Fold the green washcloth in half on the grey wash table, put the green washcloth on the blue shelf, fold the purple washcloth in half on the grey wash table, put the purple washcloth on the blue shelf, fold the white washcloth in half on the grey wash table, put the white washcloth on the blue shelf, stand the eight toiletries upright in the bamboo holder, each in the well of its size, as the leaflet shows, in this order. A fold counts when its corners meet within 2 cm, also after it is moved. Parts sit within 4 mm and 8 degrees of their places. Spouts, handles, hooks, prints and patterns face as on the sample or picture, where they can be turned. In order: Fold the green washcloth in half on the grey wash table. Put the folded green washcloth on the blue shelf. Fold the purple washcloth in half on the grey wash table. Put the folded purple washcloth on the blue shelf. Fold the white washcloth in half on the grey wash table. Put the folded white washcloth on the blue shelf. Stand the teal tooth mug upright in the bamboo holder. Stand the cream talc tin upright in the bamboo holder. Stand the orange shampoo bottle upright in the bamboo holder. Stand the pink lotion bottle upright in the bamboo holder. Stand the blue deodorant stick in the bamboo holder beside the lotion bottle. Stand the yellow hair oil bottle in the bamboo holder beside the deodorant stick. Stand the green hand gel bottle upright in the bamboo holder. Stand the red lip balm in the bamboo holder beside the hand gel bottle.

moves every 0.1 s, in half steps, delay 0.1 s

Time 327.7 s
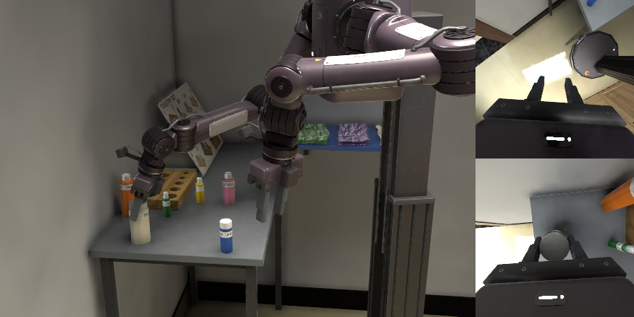C518 R426641583466594505515500599052e516580636 L511607499488598512571500570041e587525464

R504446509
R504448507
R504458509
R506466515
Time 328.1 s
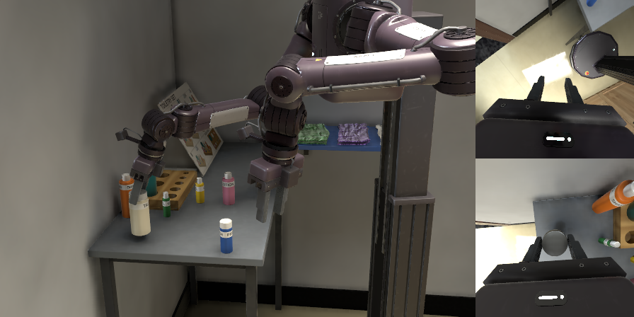C518 R427629584466594505515500599051e517581638 L511607499488598512571500570041e587525464

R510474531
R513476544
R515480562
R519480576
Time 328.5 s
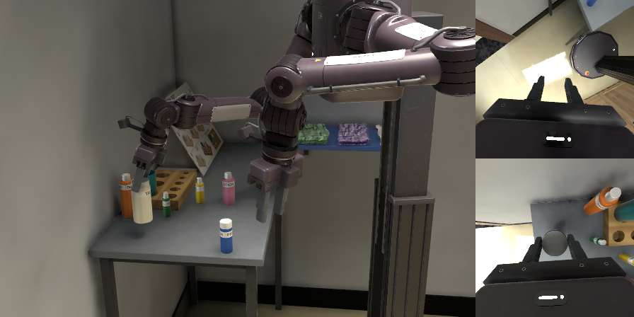C518 R428624590466594505515500599051e520583641 L511607499488598512571500570041e587525464

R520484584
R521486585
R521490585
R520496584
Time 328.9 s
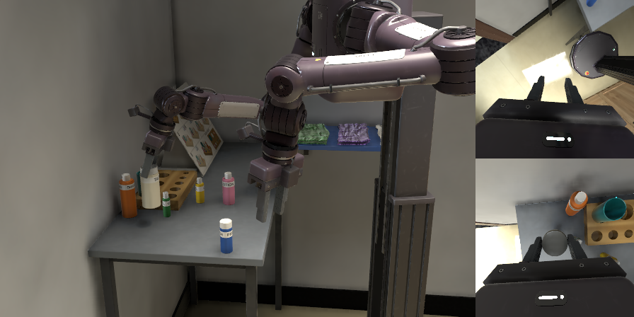C518 R432620607466594505515500599051e528588649 L511607499488598512571500570041e587525464

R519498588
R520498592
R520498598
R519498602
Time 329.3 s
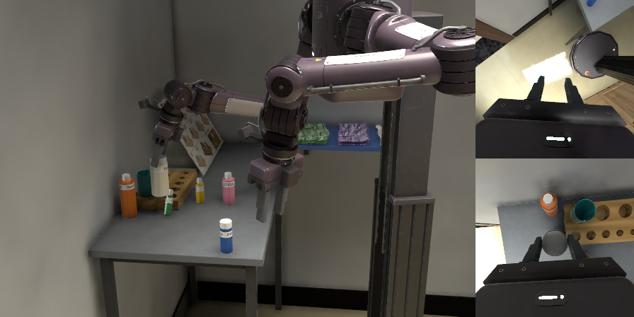C518 R437620629466594505515500599051e540592654 L511607499488598512571500570041e587525464

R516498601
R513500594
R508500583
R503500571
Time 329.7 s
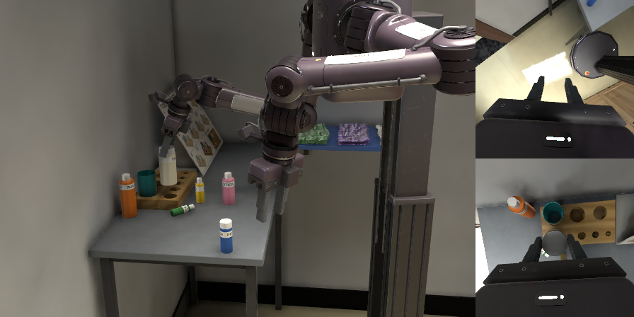C518 R439620648466594505515500599051e545593653 L511607499488598512571500570041e586525464

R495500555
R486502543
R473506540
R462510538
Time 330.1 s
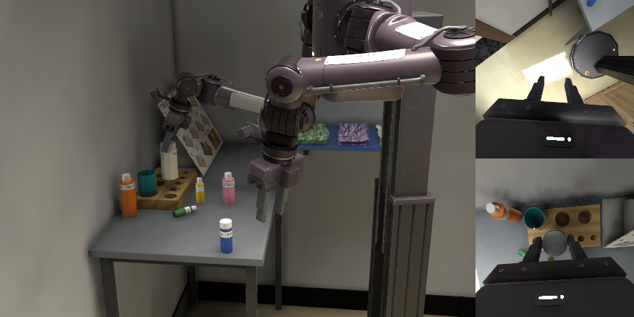C518 R438621661466594505515500599051e543593651 L511607499488598512571500570041e586525464

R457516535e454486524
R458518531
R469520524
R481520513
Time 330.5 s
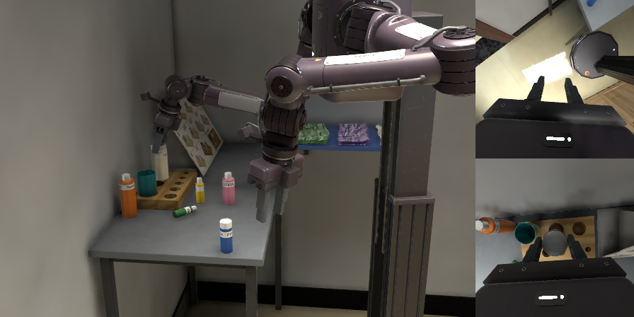C518 R428625669466594505515500599051e533590656 L511607499488599512571500570041e587525464

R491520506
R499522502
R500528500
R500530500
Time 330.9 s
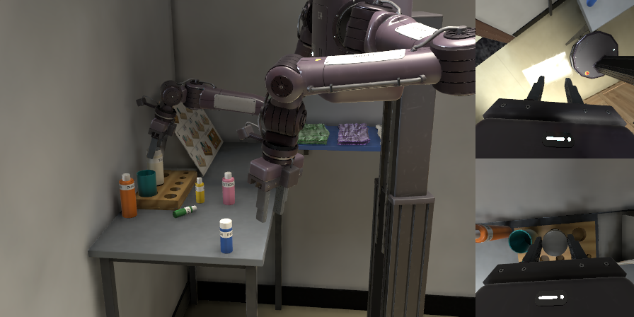C518 R425629670466594505515500599051e533589658 L511607499488598512571500570041e587525464

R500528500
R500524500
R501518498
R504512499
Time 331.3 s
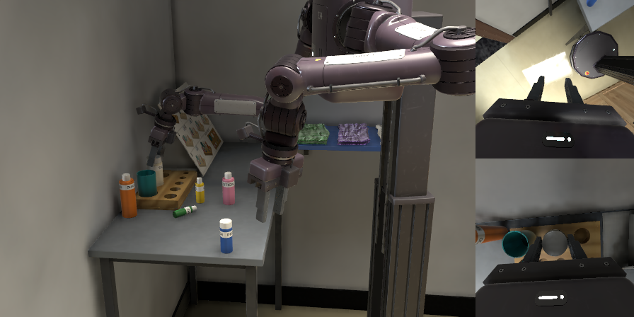C518 R425636669466594505515500599051e533589660 L511607499488598512571500570041e587525464

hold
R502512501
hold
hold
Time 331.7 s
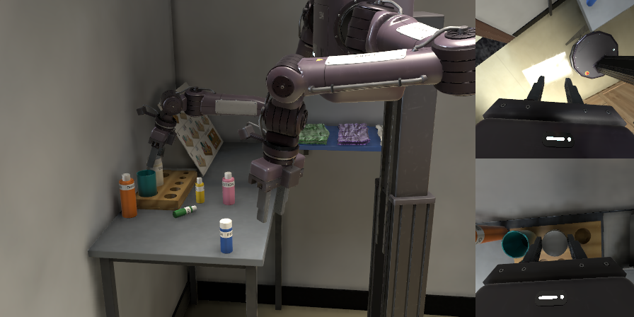C518 R425636669465594506515500599051e533589660 L511607499488598512571500570041e586525464

R502510501500500498510
R502508501500500498509
hold
R502506501
R502502501
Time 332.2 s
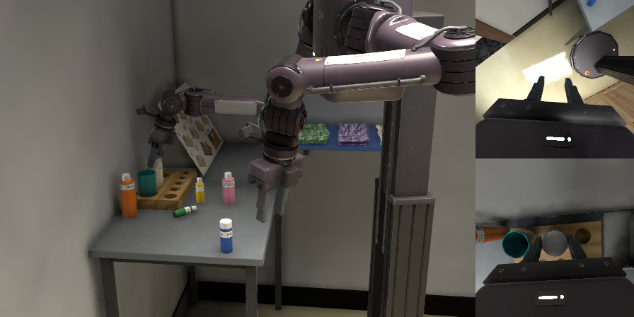C518 R425636669466594506515500599055e533589660 L511607499488598512571500570041e586525464

hold
hold
hold
hold
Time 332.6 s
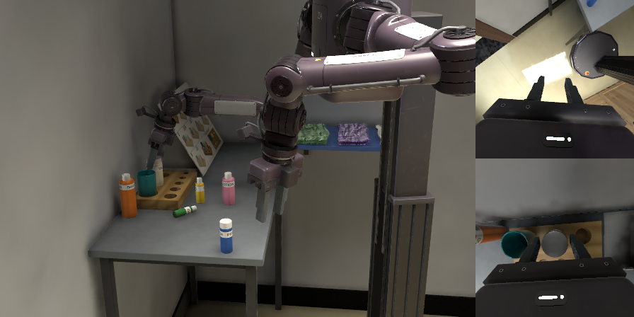C518 R425636669466594506515500599060e533589660 L511607499488598512571500570041e587525464

R500498502
hold
hold
R502492501
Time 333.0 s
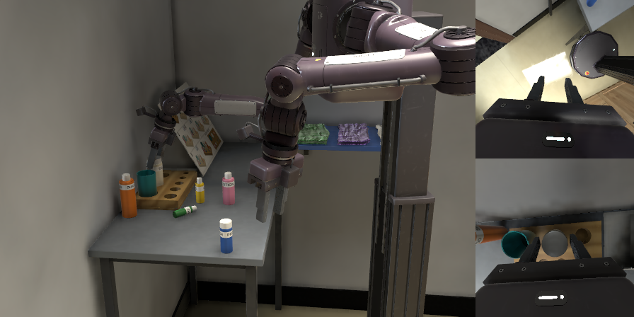C518 R425636669466594506515500599060e533589660 L511607499488598512571500570041e587525464

R502484501
R504476501
R504470499500500502500
R504468499
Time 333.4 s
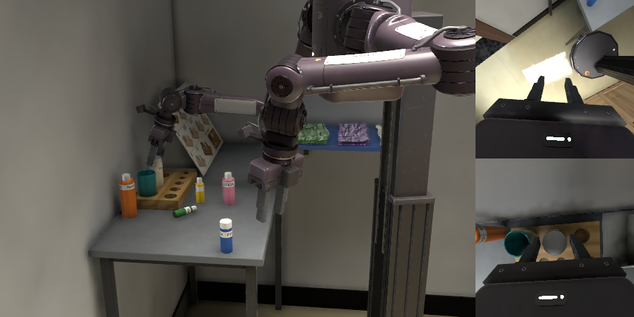C518 R425632669466594506515500599060e533589659 L511607499488598512571500570041e587525464

R503470497500500502500
R502474491499500504500
R500480482
R495482462501500504500
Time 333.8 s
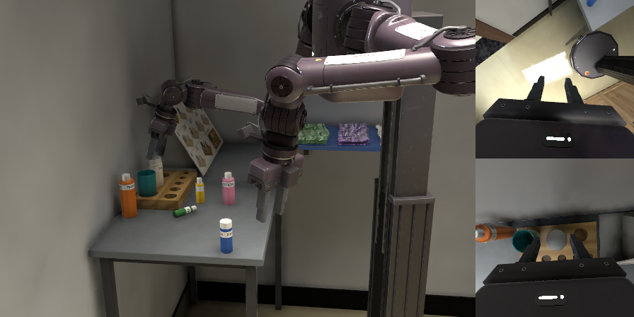C518 R425627668464593506515500599060e533590657 L511607499488598512571500570041e587525464

R491484445501500506500
R490486434501500506500
R487488429501500506500
R486490433499500506500
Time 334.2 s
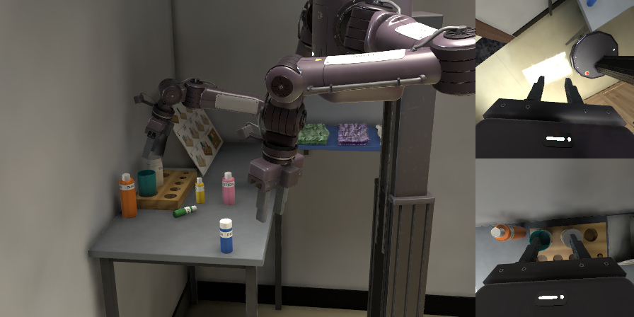C518 R423623654460592507516499599060e533589658 L511607499488598512571500570041e587525464

R486494442499500504500
R484498444
R480502445501500504500
R477506446
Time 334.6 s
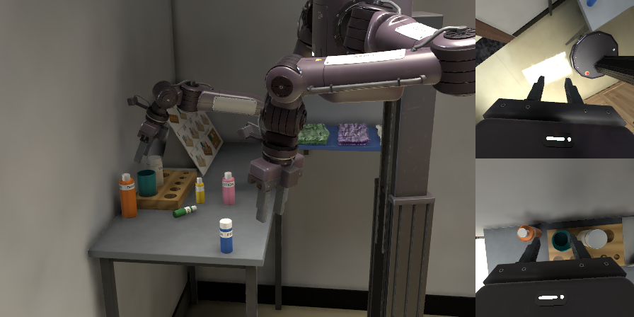C518 R420622642458591507516500599060e530588657 L511607499488598512571500570041e587525464

R473506449499500504500
R474504453
R477504458
R485504471500500502500
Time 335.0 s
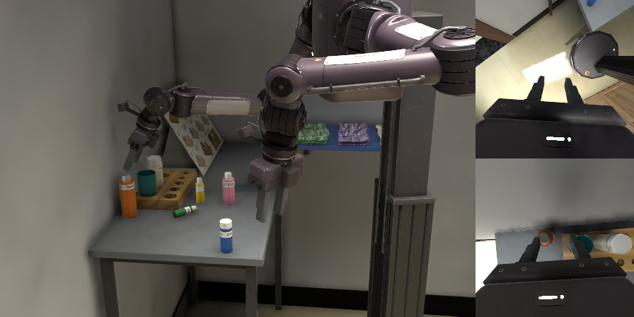C518 R414624630456589507516500599060e523585655 L511607499488598512571500570041e587525464

R490502484
R497500495
hold
R502498501
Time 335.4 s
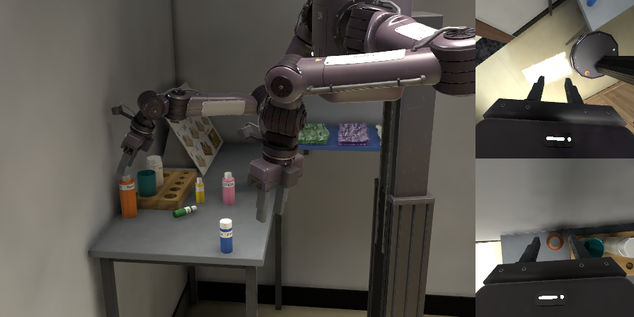C518 R411625626455589508516500599060e520584654 L511607499488598512571500570041e587525464

hold
R500500502
R502508501
R502516501
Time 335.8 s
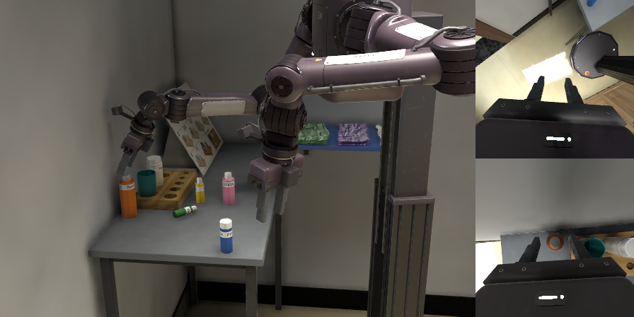C518 R411625626455589508516500599060e520583654 L511607499488598512571500570041e587525464

R502528501
R500540502
R500548502
R502552501
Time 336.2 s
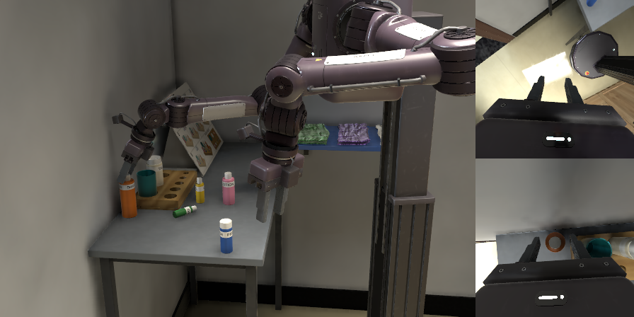C518 R410633625455589508516500599060e520584654 L511607499488598512571500570041e587525464

R502550501
R502544501
R502530501
R502520501
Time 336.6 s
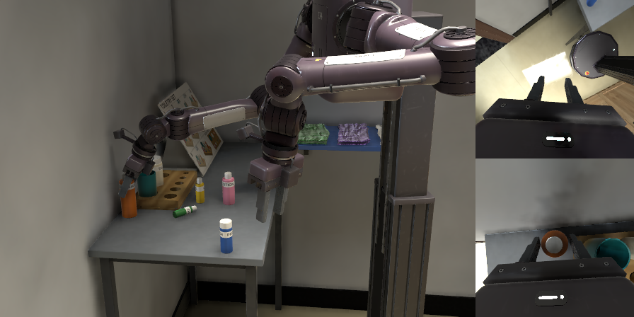C518 R410643625455589508516500599060e520583653 L511607499488598512571500570041e587525464

hold
R502502501
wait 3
R500498502500500500493
hold
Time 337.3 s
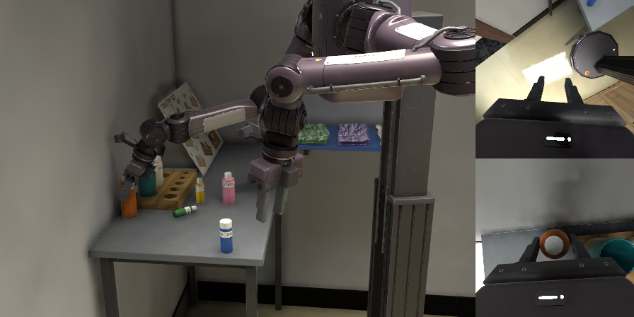C518 R410646625455589508516500599060e519583652 L511607499488598512571500570041e587525464

hold
R503498503500500500493
hold
R503498503498500500493
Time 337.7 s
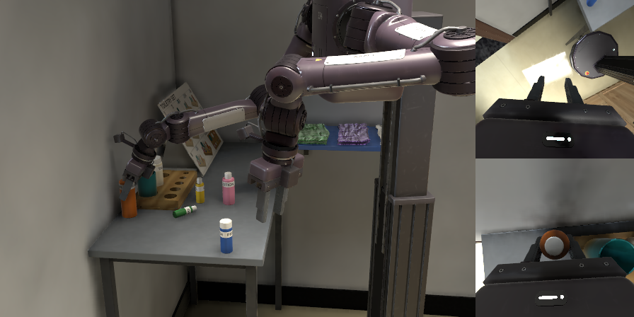C518 R410645625455589508516499599047e519583652 L511607499488598512571500570041e587525464

R502498501
hold
R502498500500500500493
R502498501
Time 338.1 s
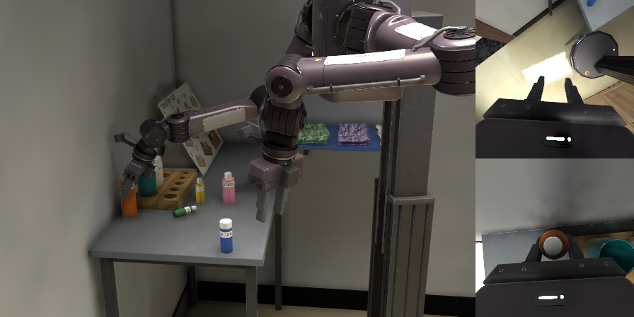C518 R410645625455589507516500599044e520583653 L511607499488598512571500570041e587525464

hold
hold
R502496501
R502492501
R502486501
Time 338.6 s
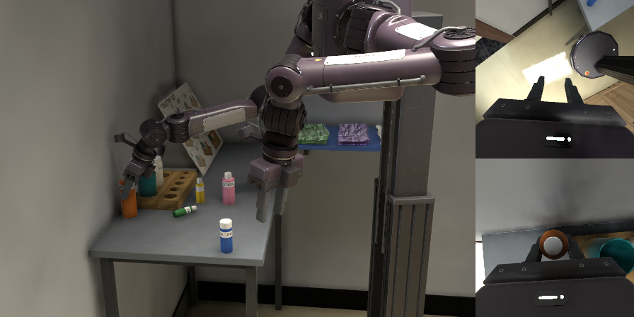C518 R410645625455589507516500599043e520583653 L511607499488598512571500570041e587525464

R504482501
R504480501
R505482503
R505486503
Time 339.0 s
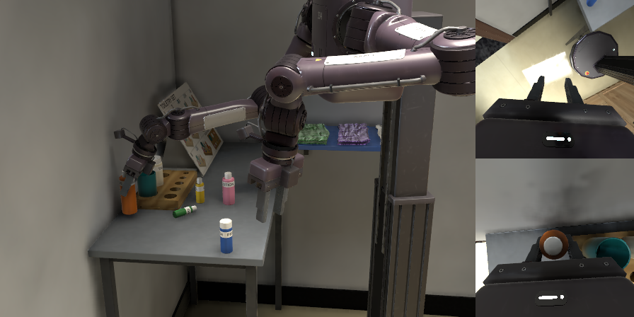C518 R411642625455589507516500599043e520584653 L511607499488598512571500570041e587525464

R504490501
hold
hold
hold
R508490500
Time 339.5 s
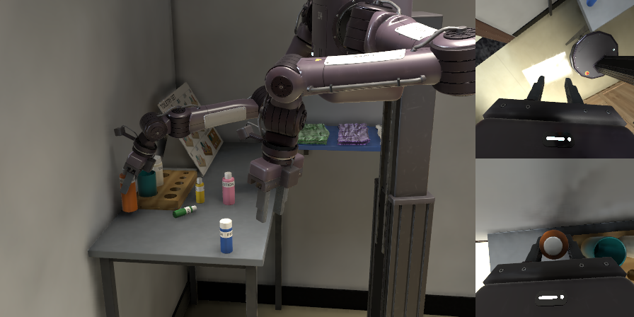C518 R411640625455589507516500599043e521584653 L511607499488598512571500570041e587525464

R516480498
R524472498
R530464497
R538460495
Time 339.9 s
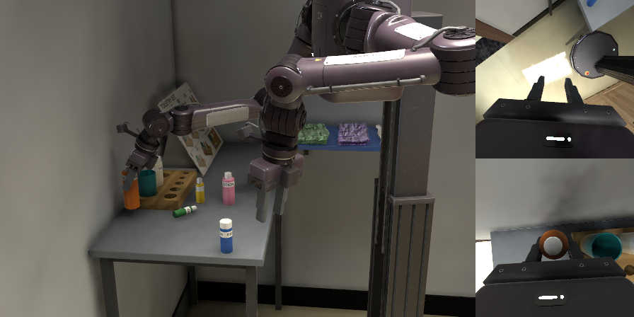C518 R414637624455589507516500599043e523585654 L511607499488598512571500570041e587525464

R540460494
R540468496
R540476503
R547480515
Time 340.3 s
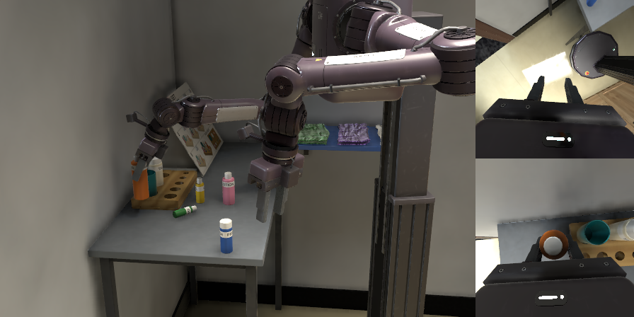C518 R423629623455589507516500599043e531589658 L511607499488598512571500570041e587525464

R553480530
R554484544
R553488555
R540492564
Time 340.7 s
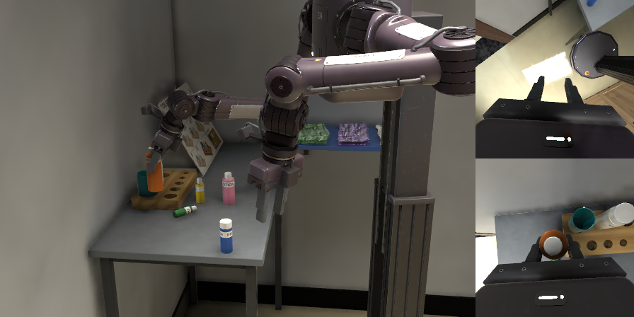C518 R433625629455589507516500599043e540591661 L511607499488598512571500570041e587525464

R529496569
R522498581
R519498594
R519498604
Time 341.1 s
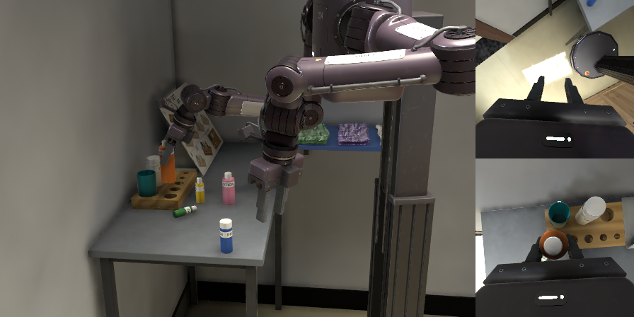C518 R440624647455589507516500599043e553594660 L511607499488598512571500570041e586525464

R520498606
R518500601
R512498592
R504498573e482498492
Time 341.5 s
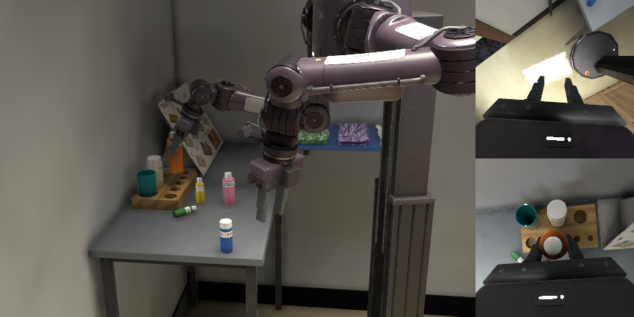C518 R444625669455589507516500599043e555595651 L511607499488598512571500570041e586525464

R493498555e474496504
R479500548e466496512
R466504545e457494517
R457506541
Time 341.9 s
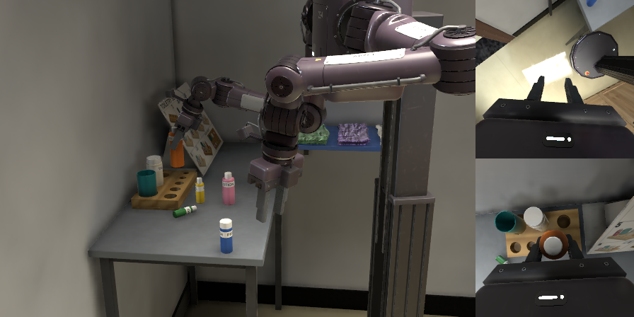C518 R441625681455589507516500599043e547594653 L511607499488599512571500570041e586525464

R453506536
R460508530
R472508521
R484510510
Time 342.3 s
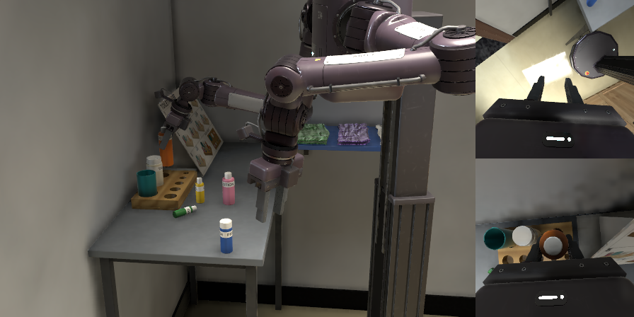C518 R432627688455589507516500599043e540592657 L511607499488599512571500570041e586525464

R493512504
R496516501
R496520501
R499520502
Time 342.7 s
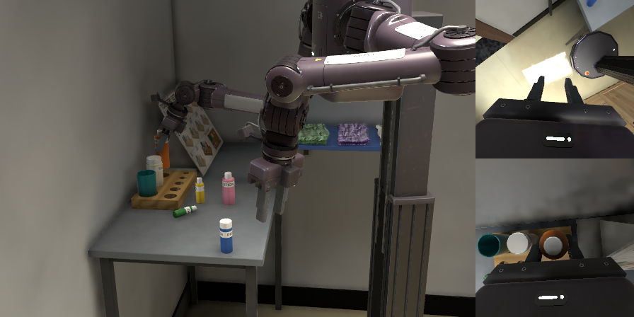C518 R429631689455589507516500599043e538591660 L511607499488598512571500570041e587525464

R499518502
R500514500
R500506500
hold
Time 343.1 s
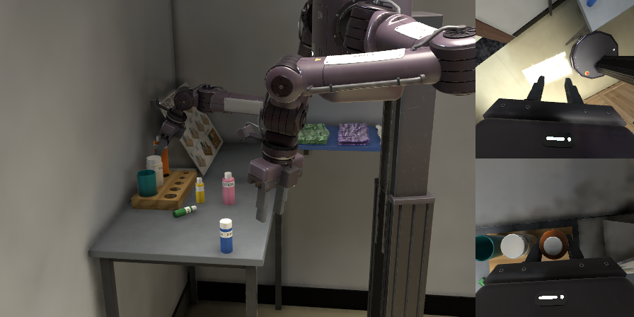C518 R428635689455589507516500599043e539591661 L511607499488599512571500570041e587525464

R502498501
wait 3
R502500500
R502502500
R500502500
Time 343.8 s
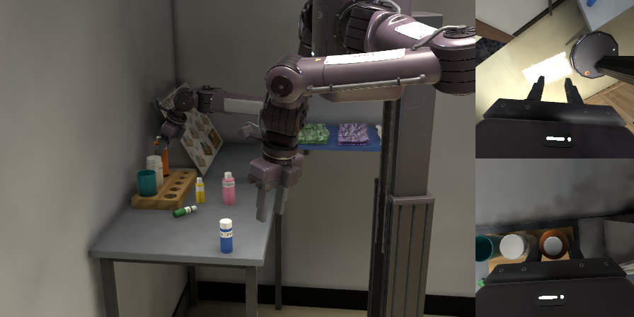C518 R428636689455589507516500599043e539591661 L511607499488599512571500570041e587525464

R500502502
R502504501
R502506501
R502508500
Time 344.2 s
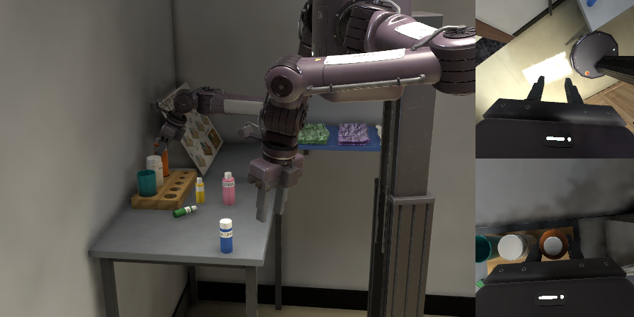C518 R428637689455589507516500599043e539591662 L511607499488599512571500570041e587525464

R502506500
R502504501
hold
R502498501
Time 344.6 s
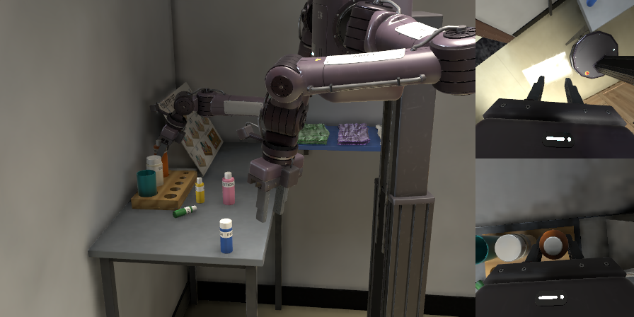C518 R428639689455589507516500599043e539591662 L511607499488599512571500570041e587525464

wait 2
R502500500
R502502500
R502506501
R502508501
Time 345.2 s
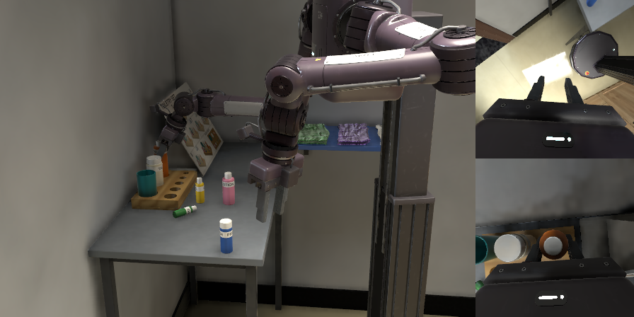C518 R427639689455589507516500599043e539591662 L511607499488599512571500570041e587525464

R502510501
R502512501
R502512501
R502510501
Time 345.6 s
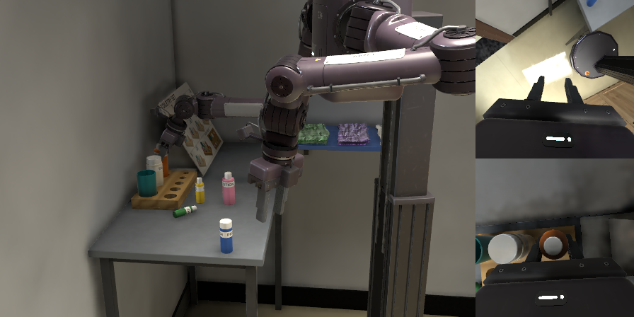C518 R428643689455589507516500599043e539591663 L511607499488599512571500570041e587525464

R502506500
R502504500
hold
hold
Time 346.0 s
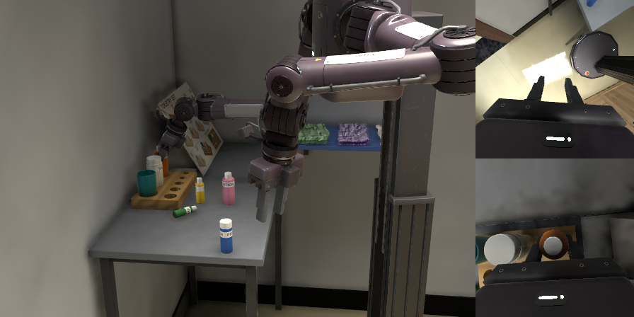C518 R427643689455589507516500599043e539590663 L511607499488598512571500570041e587525464

hold
R502500501500500500510
R502500501500500500513
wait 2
R502498500
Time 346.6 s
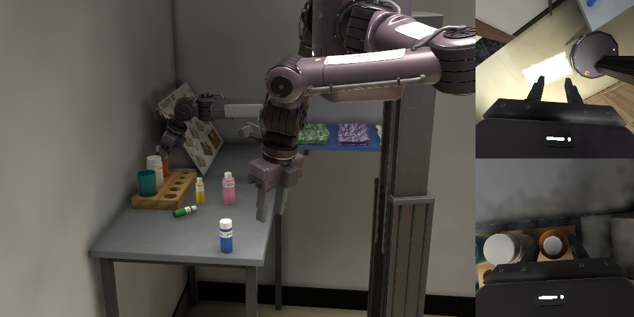C518 R428644689455589507516500599056e539590663 L511607499488599512571500570041e586525464

hold
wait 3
R507492502
R513486501
R520478499
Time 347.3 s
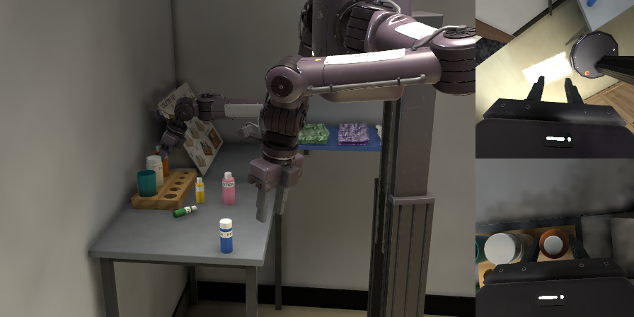C518 R428643689455589507516500599056e540591662 L511607499488599512571500570041e586525464

R528470497500500498500
R534464496
R536466495
R538470495500500498500
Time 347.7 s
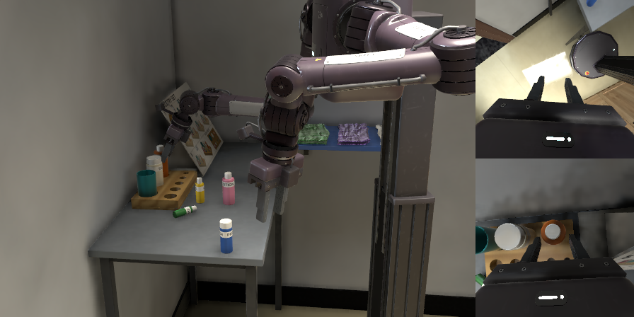C518 R433637688456589507516500599056e544592660 L511607499488599512571500570041e587525464

R543472490499500496500
R547472480499500496500
R553474473499500494500
R557476465498500492500
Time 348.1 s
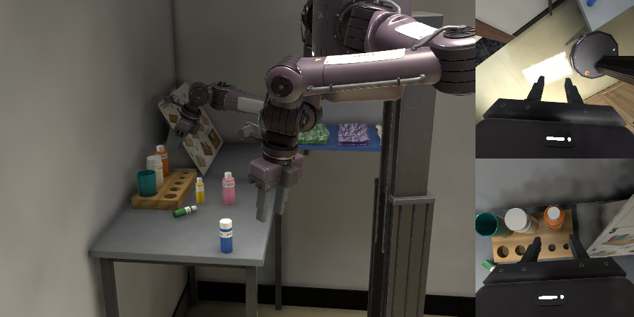C518 R442631685458590507516500599056e549594654 L511607499488599512571500570041e586525464

R562476460500500492497
R563480456500500492500
R563486454498500492500
R559492455498500492500
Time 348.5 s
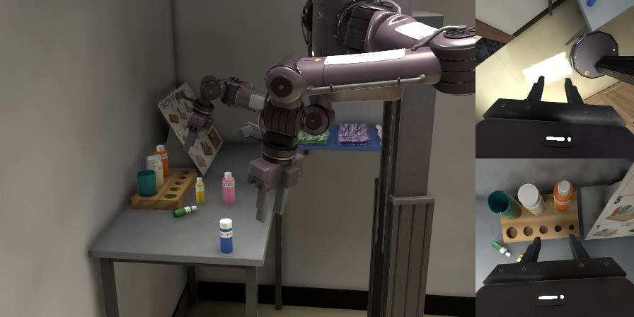C518 R457625675463593507516499599053e561595644 L511607499488598512571500570041e586525464

R557498453498500492500
R559508446498498492500
R562514442498500492500
R563516437499500494500
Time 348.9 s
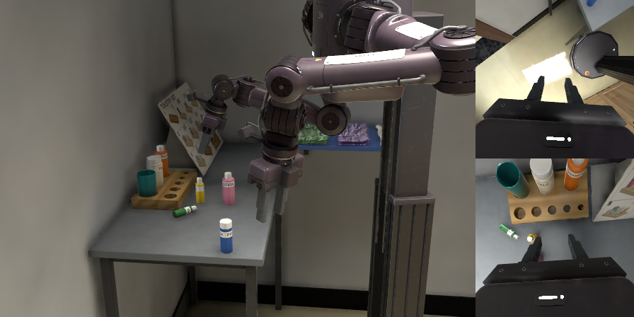C518 R468625665468595506516499599053e570594642 L511607499488598512571500570041e586525464

R560518434499500494500
R555520437497500495500
R546518445497500495500
R534514461
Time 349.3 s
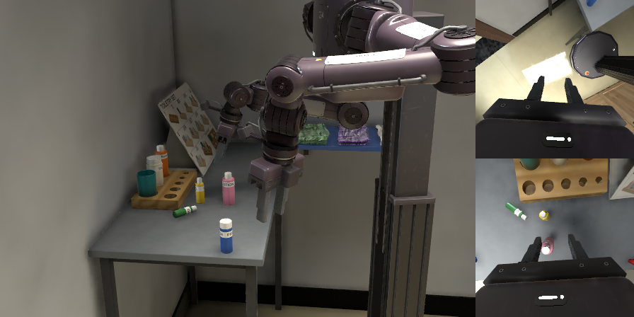C518 R483630649473596505516500599053e586590654 L511607499488598512571500570041e586525464

R521510476500498498500
R512506489
hold
hold
